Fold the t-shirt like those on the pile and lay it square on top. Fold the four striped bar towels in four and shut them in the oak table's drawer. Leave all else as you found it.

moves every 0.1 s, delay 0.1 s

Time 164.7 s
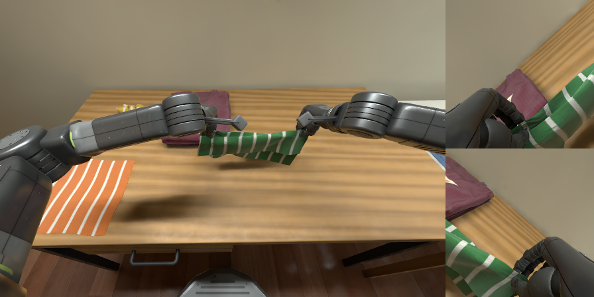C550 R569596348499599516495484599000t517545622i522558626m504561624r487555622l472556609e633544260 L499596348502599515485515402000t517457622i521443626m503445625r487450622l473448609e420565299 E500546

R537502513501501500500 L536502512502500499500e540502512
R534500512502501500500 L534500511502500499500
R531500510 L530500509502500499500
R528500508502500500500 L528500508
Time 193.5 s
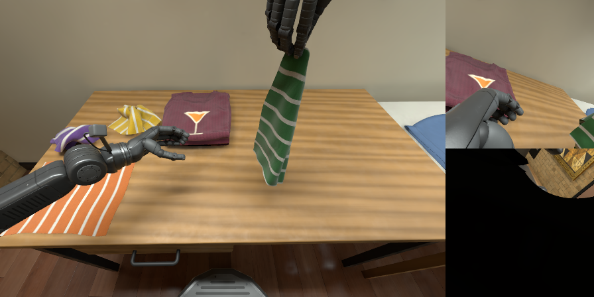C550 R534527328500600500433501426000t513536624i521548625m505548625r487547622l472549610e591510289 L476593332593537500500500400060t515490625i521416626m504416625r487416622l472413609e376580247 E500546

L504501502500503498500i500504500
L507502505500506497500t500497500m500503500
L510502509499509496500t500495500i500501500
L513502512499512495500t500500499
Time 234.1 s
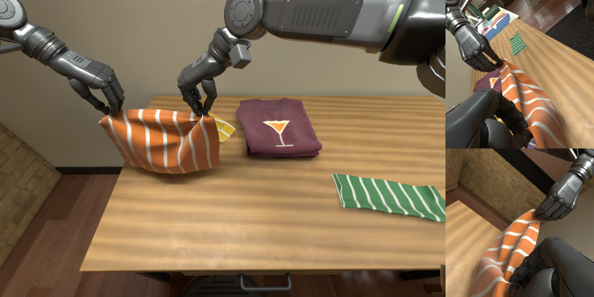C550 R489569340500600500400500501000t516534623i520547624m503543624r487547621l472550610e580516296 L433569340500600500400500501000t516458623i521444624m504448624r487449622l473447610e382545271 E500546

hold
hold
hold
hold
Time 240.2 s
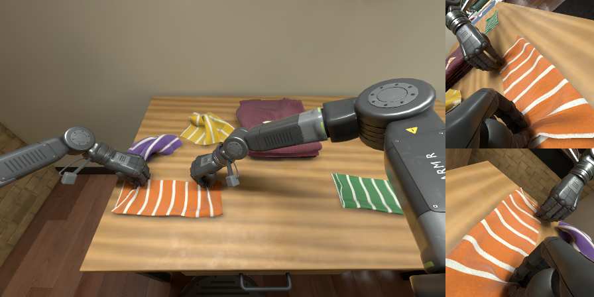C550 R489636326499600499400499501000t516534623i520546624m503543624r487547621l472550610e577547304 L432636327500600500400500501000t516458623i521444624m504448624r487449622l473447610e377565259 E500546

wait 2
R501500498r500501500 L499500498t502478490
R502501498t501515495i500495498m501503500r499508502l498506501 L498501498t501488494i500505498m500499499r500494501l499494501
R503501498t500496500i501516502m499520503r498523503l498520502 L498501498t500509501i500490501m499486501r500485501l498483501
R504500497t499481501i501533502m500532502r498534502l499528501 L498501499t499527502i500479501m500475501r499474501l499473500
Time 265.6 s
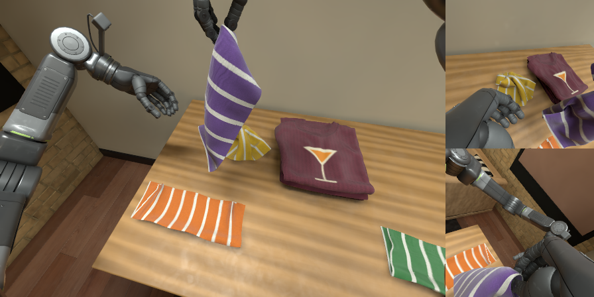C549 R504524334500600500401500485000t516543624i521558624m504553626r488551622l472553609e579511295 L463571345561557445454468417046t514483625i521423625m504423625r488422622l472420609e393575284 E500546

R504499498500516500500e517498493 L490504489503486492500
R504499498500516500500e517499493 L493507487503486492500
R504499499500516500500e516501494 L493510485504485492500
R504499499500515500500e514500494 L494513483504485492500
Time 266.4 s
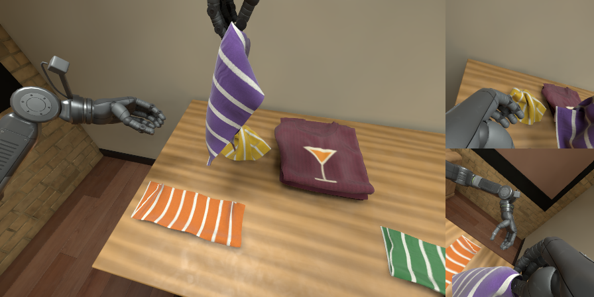C549 R509523334500600500404500529000t516543624i521558624m504553626r488551622l472553609e589506288 L459578337587546481487484402046t514483625i521423625m504423625r488422622l472420609e377585253 E500546

R505500500500515500500 L493517481504486492500
R504500500500515499500 L493515481504486493500
R504500500500516499500 L494514482504487493500
R504500499501516500500e509496491 L495513482504487494500e499505476
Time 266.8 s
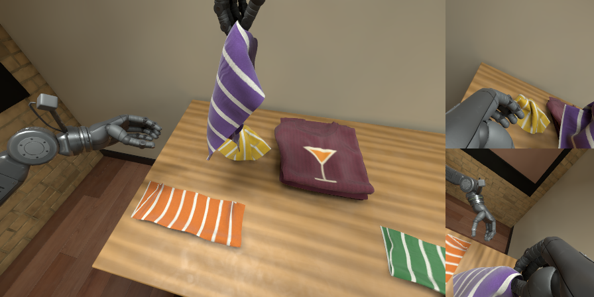C549 R512523335500600500413500549000t516543624i521558624m504553626r488551622l472553609e592503285 L457583331593537500504490401046t514483625i521423625m504423625r488422622l472420609e371583237 E500546

R504500499501516500500e509496491 L497512482504487494500
R504500499500516500500e507496492 L500511481504488494500
R503500500500516500500 L503510482504489494500
R503500500500515500500 L505511483504489494500
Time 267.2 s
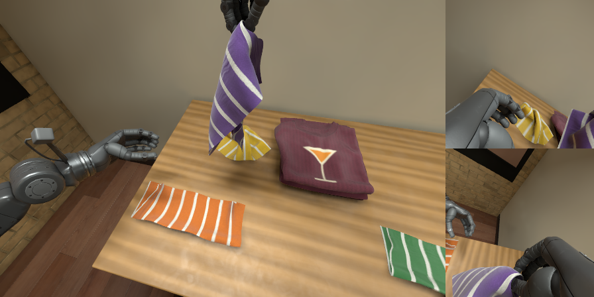C549 R514523335500600500426500567000t516543624i521559624m504553626r488551622l472553609e594499280 L458587325594530518520495402046t514483625i521423625m504423625r488422622l472420609e373589225 E500546

R503500500500515500500 L506509484504488495500
R503500499500515500500 L508509483504488495500
R503500499500514500500 L508508484504490496500
R502500499500513499500 L507507486503491497500
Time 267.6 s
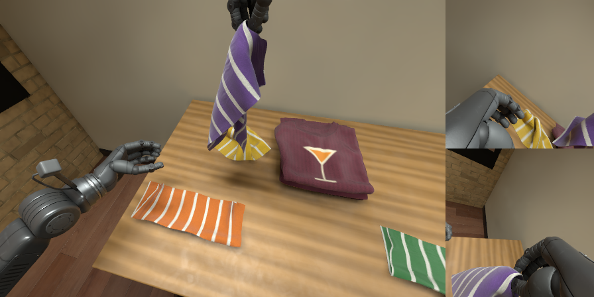C549 R516523336499600500441500581000t517543624i521559624m504553626r488551622l472553609e594496278 L462589320591521535536498407046t514483625i521423625m504423625r488422622l472420609e389608212 E500546

R501500499500510499500 L504505490503494498500
R499500499501507499500 L502504492502495498500
R499500499 L500503495
R499500499500501500500
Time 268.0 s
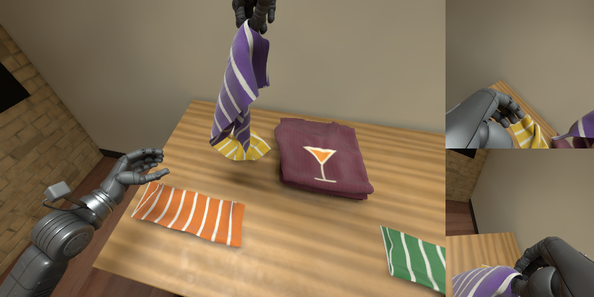C549 R516523336500600500452500588000t517543624i521559624m504553626r488551622l472553609e593495276 L464591317589517543544500410046t514483625i521423625m504423625r488422622l472420609e399614206 E500546

R499500499
hold
hold
hold
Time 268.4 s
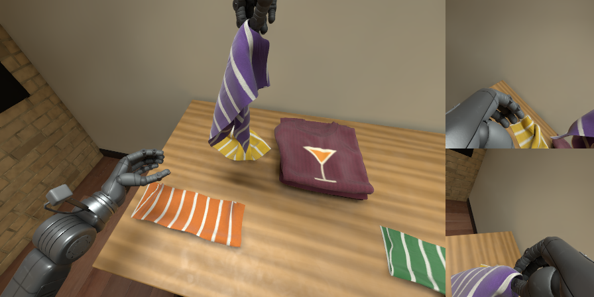C549 R517523336500600500452500588000t517543624i521559624m504553626r488551622l472553609e593495276 L464591317589517543544500410046t514483625i521423625m504423625r488422622l472420609e399614206 E500546

B496495496
B488486488
B478475478
B469466469
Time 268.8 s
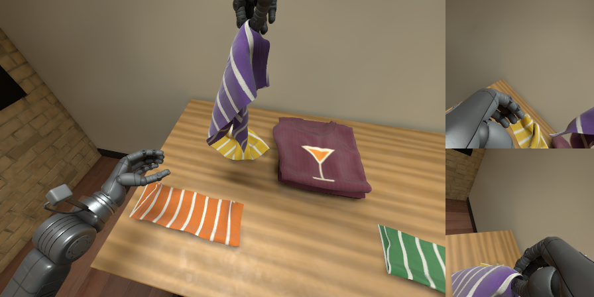C550 R517523336501600499452501588000t517543624i521559624m504553626r488551622l472553609e599495271 L465591316589517543544499410046t514483625i521423625m504423625r488422622l472420609e404614203 E500546

B462459463
B459454460
L505497492 B458452459
B459453460
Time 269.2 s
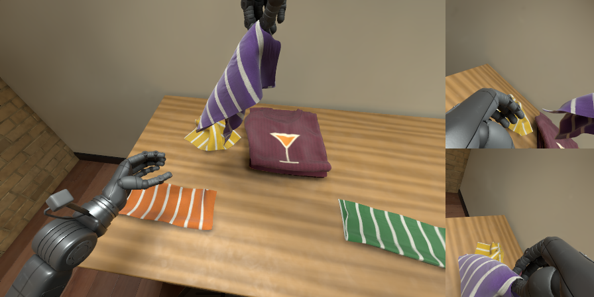C550 R520522332500600500452500588000t517543624i521559624m504553626r488551622l472553609e603495267 L467591314588518543544500410046t514483625i521423625m504423625r488422622l472420609e407615201 E500546

B463458463
B468464468
B475471474
B484481484
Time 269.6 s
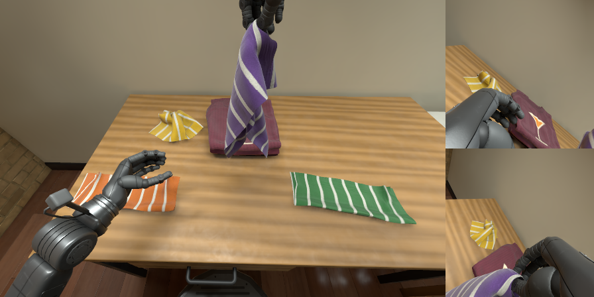C550 R519523334500600500452500588000t517543624i521559624m504553626r488551622l472553609e599495270 L467590314589517543544500410046t514483625i521423625m504423625r488422622l472420609e404615202 E500546

B493492492
hold
hold
hold
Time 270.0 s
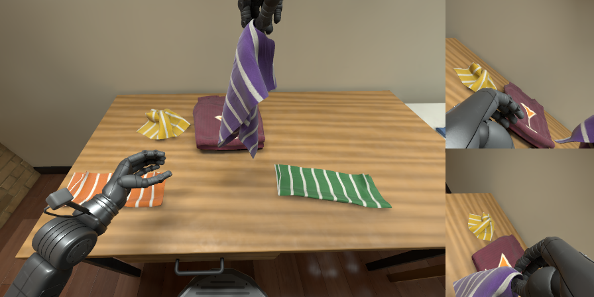C550 R519523334500600500452500588000t517543624i521559624m504553626r488551622l472553609e598495272 L466591315589517543544500410046t514483625i521423625m504423625r488422622l472420609e403615203 E500546

hold
hold
hold
hold
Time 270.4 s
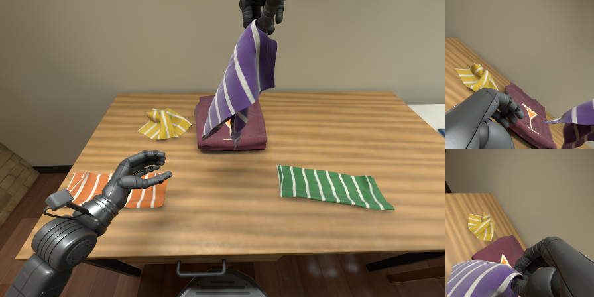C550 R519523333500600500452500588000t517543624i521559624m504553626r488551622l472553609e599495271 L467591314589517543544500410046t514483625i521423625m504423625r488422622l472420609e404615202 E500546

hold
hold
hold
R501501497 L500500498
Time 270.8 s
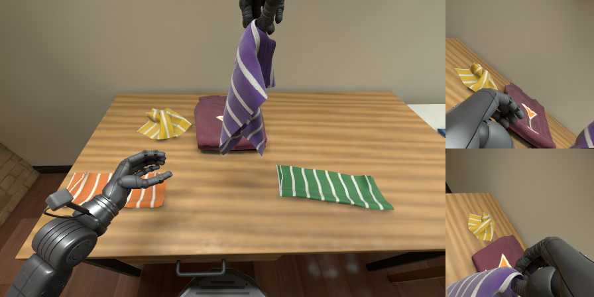C550 R519523334500600500452500588000t517543624i521559624m504553626r488551622l472553609e599495271 L467591314589517543544500410046t514483625i521423625m504423625r488422622l472420609e404615202 E500546

hold
R501501498
hold
hold
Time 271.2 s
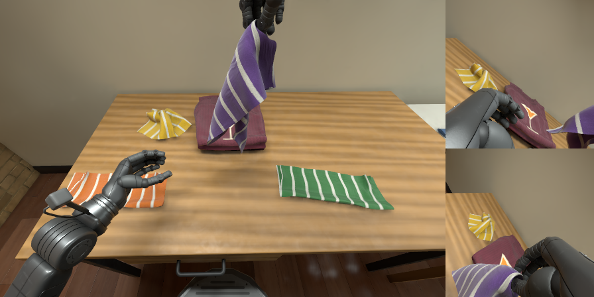C550 R519523333500600500452500588000t517543624i521559624m504553626r488551622l472553609e599495271 L467591314589517543544500410046t514483625i521423625m504423625r488422622l472420609e404615202 E500546

hold
hold
hold
hold
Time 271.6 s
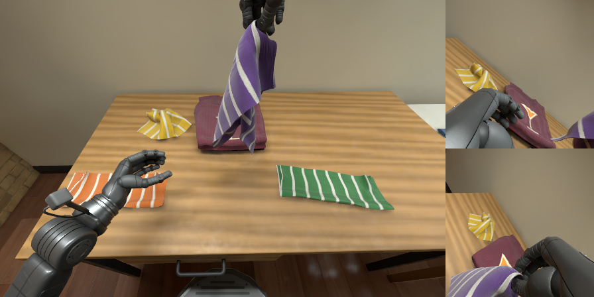C550 R519523333500600500452500588000t517543624i521559624m504553626r488551622l472553609e599495271 L467591314589517543544500410046t514483625i521423625m504423625r488422622l472420609e404615202 E500546

hold
hold
hold
hold
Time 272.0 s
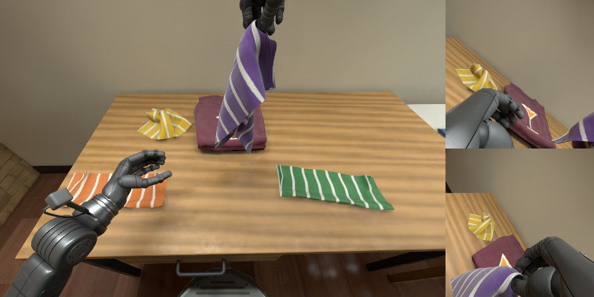C550 R519523333500600500452500588000t517543624i521559624m504553626r488551622l472553609e599495271 L467591314589517543544500410046t514483625i521423625m504423625r488422622l472420609e404615202 E500546

hold
hold
hold
hold
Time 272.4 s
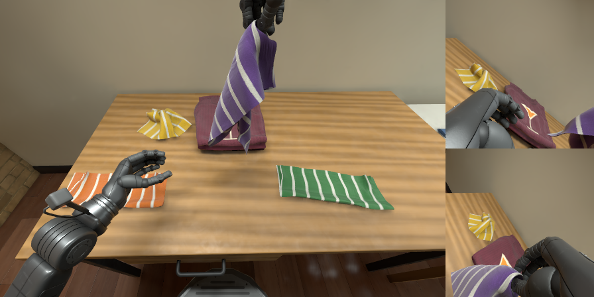C550 R519523333500600500452500588000t517543624i521559624m504553626r488551622l472553609e599495271 L467591314589517543544500410046t514483625i521423625m504423625r488422622l472420609e404615202 E500546

hold
hold
hold
hold
